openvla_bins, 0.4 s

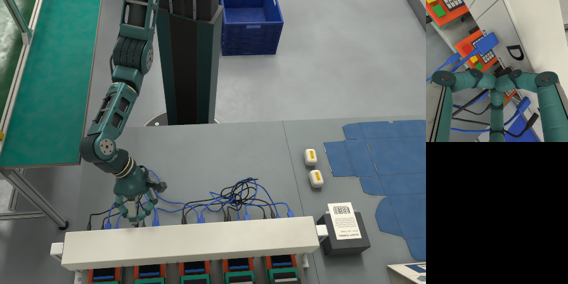R -205 214 931, 4 93 36, -81 24 -54, 1, tips 0 -10 137, 5 3 134, -9 5 137. Base. Camera 1086, 4 -52 -85

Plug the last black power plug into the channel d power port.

128 132 124 128 128 128 0 128 128 128 128 128 128 128 128 128 128 128 128
